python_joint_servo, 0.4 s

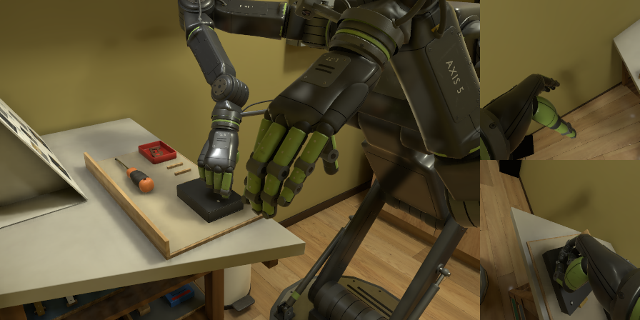R joints 99 45 -124 122 -136 37 -120, 419 -98 33, 1 0 -100, 73 68 1, 0, tips 18 37 106, 20 55 108, 6 44 66, -10 41 59, -22 41 53. L joints 63 23 -18 99 31 -115 22, 558 226 264, 0 0 -100, -100 0 0, 96, tips 15 12 123, 21 -106 124, 4 -106 125, -13 -107 122, -28 -104 102. Torso joints 401. Base. Camera 833 482 470, -55 -71 -44, -80 60 2
right.servo_j([1.725, 0.782, -2.171, 2.133, -2.381, 0.638, -2.103])
right.gripper.move(0.000)
right.move_thumb(0.018, 0.037, 0.106)
right.move_index(0.020, 0.055, 0.108)
right.move_middle(0.006, 0.044, 0.066)
right.move_ring(-0.010, 0.041, 0.059)
right.move_little(-0.022, 0.041, 0.053)
left.servo_j([1.094, 0.394, -0.323, 1.720, 0.539, -2.006, 0.392])
left.gripper.move(0.096)
left.move_thumb(0.015, 0.012, 0.123)
left.move_index(0.021, -0.106, 0.124)
left.move_middle(0.004, -0.106, 0.125)
left.move_ring(-0.013, -0.107, 0.122)
left.move_little(-0.028, -0.104, 0.102)
torso.move(0.401)
base.move(0.000, 0.000, 0.000)

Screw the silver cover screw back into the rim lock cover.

right.servo_j([1.552, 0.684, -1.986, 2.219, -2.534, 1.249, -1.451])
right.move_thumb(0.019, 0.044, 0.102)
right.move_index(0.021, 0.046, 0.102)
right.move_middle(0.006, 0.045, 0.064)
right.move_ring(-0.010, 0.043, 0.056)
right.move_little(-0.022, 0.042, 0.052)
left.servo_j([1.096, 0.394, -0.324, 1.718, 0.539, -2.006, 0.392])
